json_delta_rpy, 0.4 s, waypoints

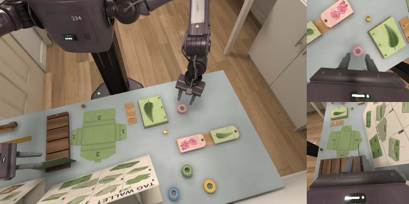R 637 -86 165, -22 61 -77, 96 26 -7, 26. L 353 472 96, 19 -12 -97, -39 -92 4, 46. Base. Camera 768 359 849, -47 -4 -88, -1 100 -4

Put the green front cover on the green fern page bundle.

{"right": {"position": {"x": 1.2, "y": -0.6, "z": -44.6}, "rotation": {"roll": -0.2, "pitch": -0.1, "yaw": 0.0}}, "left": {"position": {"x": -0.2, "y": 0.2, "z": 0.0}}, "base": {"forward": 0.1, "left": 0.0, "turn_left": 0.0}}
